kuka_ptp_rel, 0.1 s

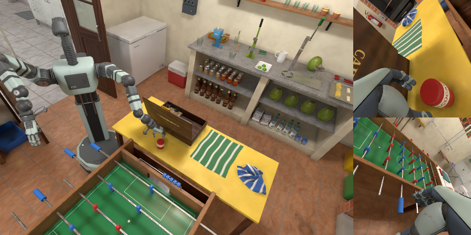R joints 156 28 16 117 28 -1 -18, 519 -247 318, 0 0 -100, 100 0 0, 81, tips 13 -10 103, 18 89 104, 3 90 105, -11 90 102. L joints 108 24 8 68 41 -7 28, 568 477 113, -3 -1 -100, -35 -94 2, 53, tips 13 -6 104, 20 -72 105, 5 -72 105, -8 -34 55. Torso joints 808. Base. Camera 1456 173 1281, -63 31 -71, 36 93 8

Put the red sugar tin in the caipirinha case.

L: PTP_REL {A1 -0.92, A2 -0.30, A3 0.04, A4 -1.75, A5 -0.06, A6 -0.49, A7 0.22}
L: GRIP(53.6)
